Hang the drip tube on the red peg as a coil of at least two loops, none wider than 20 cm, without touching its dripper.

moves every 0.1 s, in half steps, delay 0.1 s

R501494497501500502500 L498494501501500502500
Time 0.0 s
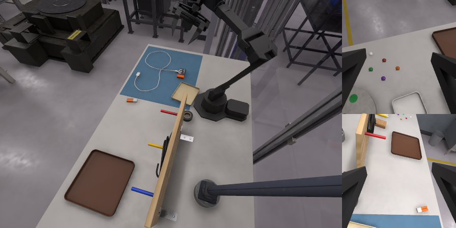C557 R511585389457547423410467530066 L438604178433559545559505580066

R501494488503494505500
R498496474505486511500
R491500451508472516500
R481506431508460520500
R471512409509448527500
R463518393507438532500
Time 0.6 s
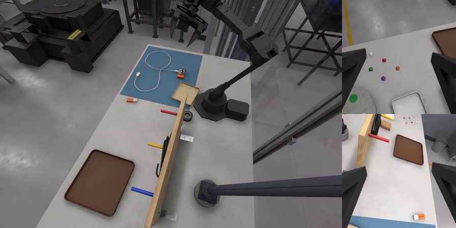C557 R510585384464547420410461518066 L438604178433559545559505580066

R457518381503432537500
R453516373500428540500
R451516370494428541500
R450516368491430543491
R451518370485432541500
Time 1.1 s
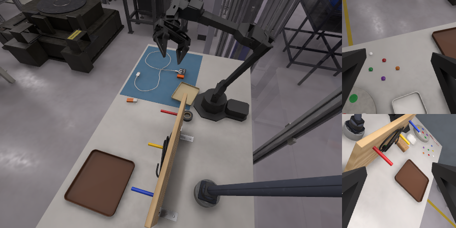C557 R501590361493544410424440476066 L438604178433559545559505580066

R451522370483432540488
R452528372477432539500
R455532373472432537500
R461536376465432533500
R466542380462432531500
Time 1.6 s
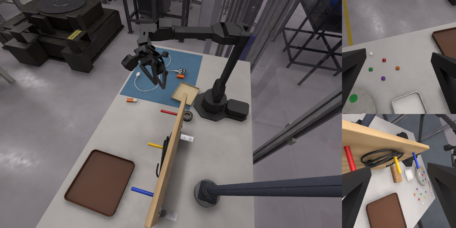C557 R493596338524537410456421456057 L438604178433559545559505580066

R475548389456432527500
R482554399454434524500
R489554413452438520500
R495550428454444515500
R501544445458452510500
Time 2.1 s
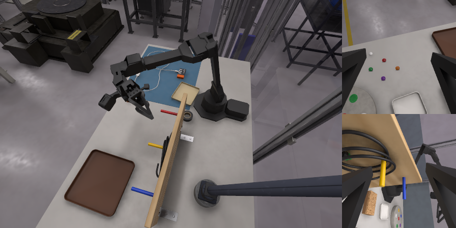C557 R486610313562519424494404471054 L438604178433559545559505580066

R504538460461460507500
R506528472467468506500
R506518481472476503500
R505506488481484503500
hold
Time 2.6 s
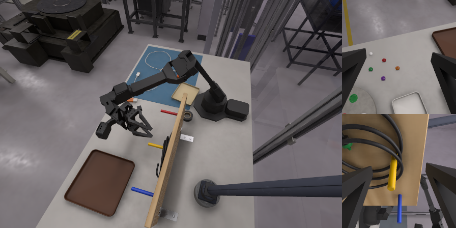C557 R487620305580505440502400494054 L438604178433559545559505580066

hold
hold
R504484498
R512478489494500505500
R525474478494502505500
R537474467496504505500
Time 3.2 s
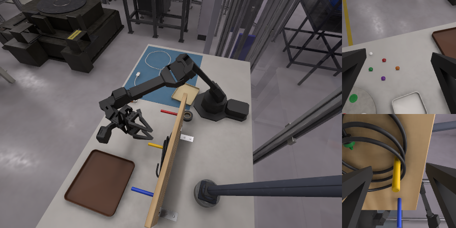C557 R487621304582503443502400498054 L438604178433559545559505580066

R548470462498504505500
R556470465498504505500
R559474470
R555476481
R551478490496500506492
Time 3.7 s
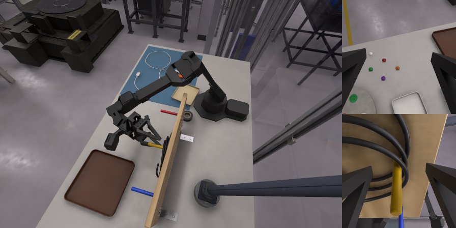C557 R496622297581502441500400496054 L438604178433559545559505580066

R541476501
R534476510497500508480
R529472512
R524468512496500506476
R520460508
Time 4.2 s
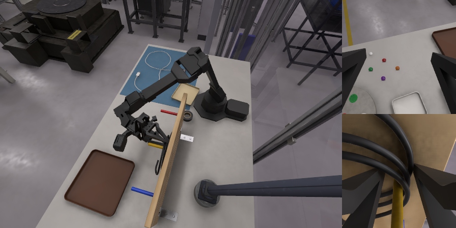C557 R502622297580503441500400495025 L438604178433559545559505580066

R520456503495498507490
R518460500496498506493
R515462499496496506495
hold
R515468499496496506500
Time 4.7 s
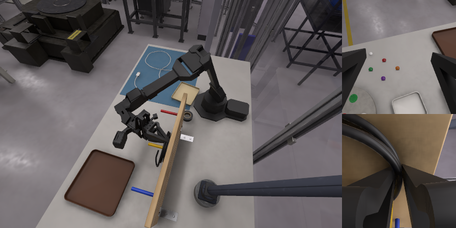C557 R502620298580503439500400495006 L438604178433559546559505580066

hold
R515470499495496507490
hold
hold
R496476502496498505500
R477478507497498504500
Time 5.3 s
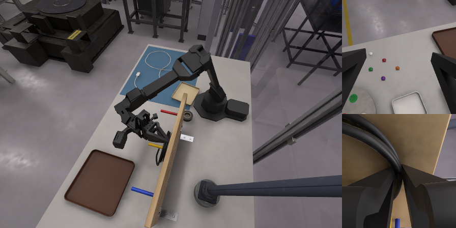C557 R502619298580503440500400495005 L438604178433559546559505580066

R455474512500500504500
R433474519500504504500
R419470526499508507500
R414470533498508510500
R415474546499508512500
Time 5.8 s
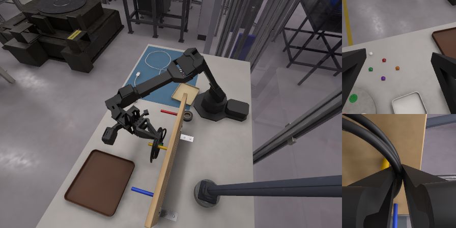C557 R492617300579505439501400492005 L438604178433559546559505580066

R425476559501508511500
R448472578499510512500
R471466593499512512500
R496468601497514513500
R517466604497514511500
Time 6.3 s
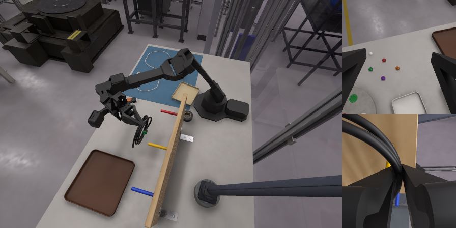C557 R479616313574510434504401490005 L438604178433559546559505580066

R531468601497514511500
R539472594499514507500
R549474583499512507500
R557474567
R559476546
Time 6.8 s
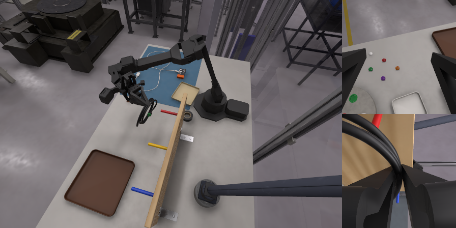C557 R484614332567511426505401490005 L438604178433559546559505580066

R555480528
R540482513
R526482507498500505500
hold
hold
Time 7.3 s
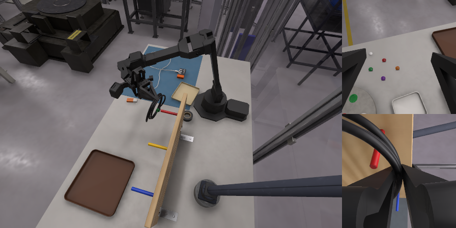C557 R491614337567511426505401490005 L438604178433559546559505580066

hold
hold
R522482495
R537484490499496507500
R556486482498494505500
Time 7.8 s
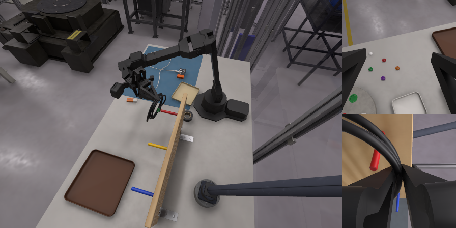C557 R492614337566511426504401490005 L438604178433559546559505580066

R569488476498492505500
R578494476496490505500
R577500479495488503500
R566510484496486500500
R550520488498486496500
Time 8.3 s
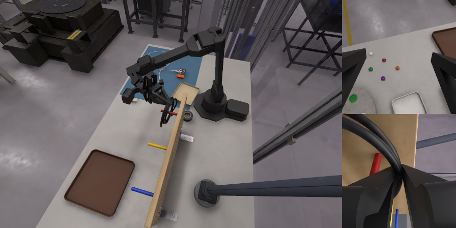C557 R504615333571509430504400491005 L438604178433559546559505580066

R533522494498488496500
R520522499498490496500
hold
R504508500
hold
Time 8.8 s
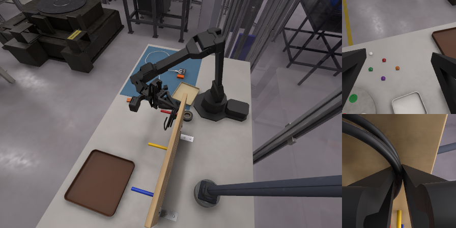C557 R509620332576507435502400492005 L438604178433559546559505580066

hold
hold
hold
R504498500499498498515
R504500500499498498531
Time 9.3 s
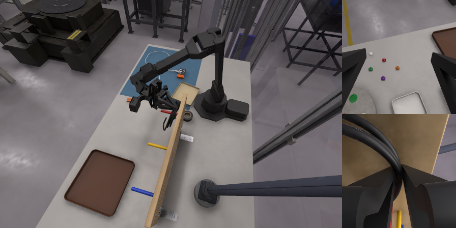C557 R509620331576506435502400492007 L438604178433559546559505580066

R502504499
R499506498498498501533
R492506488
R484504481497500504500
R475500481498504505500
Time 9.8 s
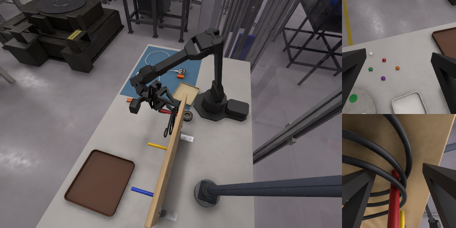C557 R509622331577505436500400492052 L438604178433559546559505580066

R465496489499506507500
R450494503503512510500
R435492518504516512500
R415482537507522514500
R405472551507524514500
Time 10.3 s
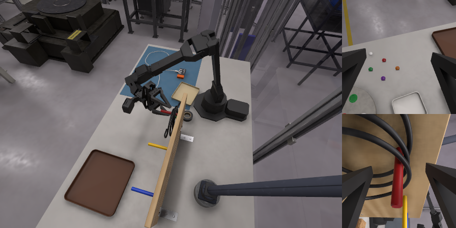C557 R501622331573509432503401490053 L438604178433559546559505580066

R410460562507520514500
R426452565504514512500
R453458549
hold
hold
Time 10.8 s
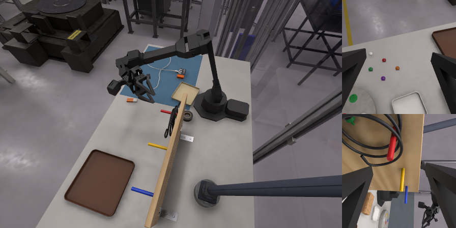C557 R487617341564516425507401484053 L438604178433559546559505580066

L498492501
hold
hold
hold
hold
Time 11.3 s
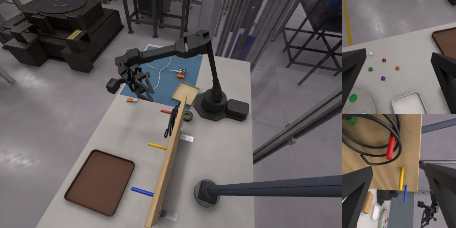C557 R486616342564516425507401484053 L438604178433559546559505580066

hold
hold
hold
hold
hold
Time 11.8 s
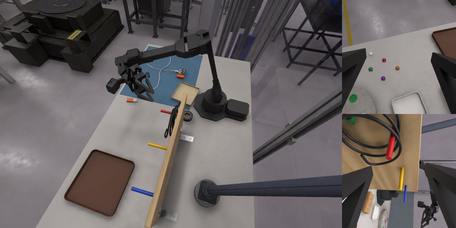C557 R486616342564516425507401484053 L438604178433559546559505580066

done
